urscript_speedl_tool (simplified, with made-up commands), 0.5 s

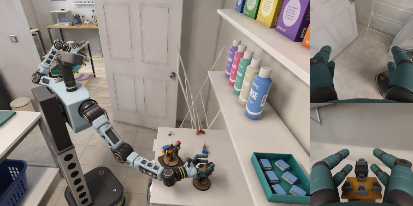R 268 806 670, 95 -9 30, 30 -1 -95, 45, tips 19 -31 131, 19 30 131, -19 27 132, -19 -28 131. L -584 557 1538, 69 66 30, 38 2 -93, 112, tips 19 66 131, 19 -66 131, -19 -66 131, -19 66 131. Base. Camera 958, -1 54 84, 100 1 0

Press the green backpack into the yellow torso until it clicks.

right: speedl(in_tool([0.048, -0.001, 0.013, 0.00, -0.12, 0.01]), a=5)
right: rq_move(152)
right: set_thumb([0.000, 0.000, 0.000])
right: set_index([0.000, 0.000, 0.000])
right: set_middle([0.000, 0.000, 0.000])
right: set_ring([0.000, 0.000, 0.000])
left: speedl(in_tool([0.000, 0.000, 0.000, 0.00, 0.00, 0.00]), a=5)
left: rq_move(0)
left: set_thumb([0.000, 0.000, 0.000])
left: set_index([0.000, 0.000, 0.000])
left: set_middle([0.000, 0.000, 0.000])
left: set_ring([0.000, 0.000, 0.000])
set_base([0.000, 0.000, 0.000])
